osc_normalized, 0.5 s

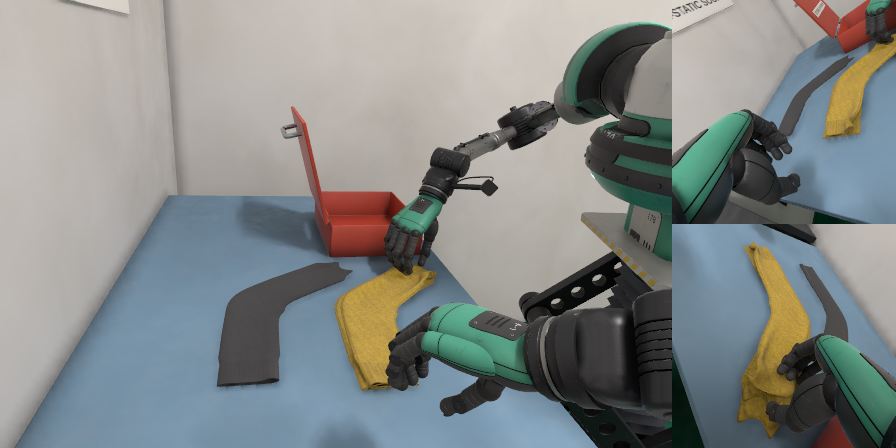R 365 -113 27, 0 1 -100, 59 80 1, 35, tips 15 21 124, 21 72 125, 4 72 125, -12 73 121, -28 74 110. L 363 340 117, 27 -21 -94, -73 59 -34, 26, tips 15 -26 125, 21 -67 125, 4 -67 125, -13 -67 122, -28 -69 109. Base. Camera 428 693 418, 12 -92 -37, -99 -15 6

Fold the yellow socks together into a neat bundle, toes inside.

[0.001, -0.003, -0.081, 0.000, 0.000, 0.000, 0.26, 0.001, 0.006, 0.002, 0.000, 0.000, 0.000, 0.000, 0.000, 0.000, 0.000, 0.000, 0.000, 0.000, 0.000, 0.000, 0.000, 0.000, 0.000, 0.000, 0.000, 0.000, 0.46, 0.000, 0.000, 0.000, 0.000, 0.000, 0.000, 0.000, 0.000, 0.000, 0.000, 0.000, 0.000, 0.000, 0.000, 0.000, 0.000, 0.000, 0.000]
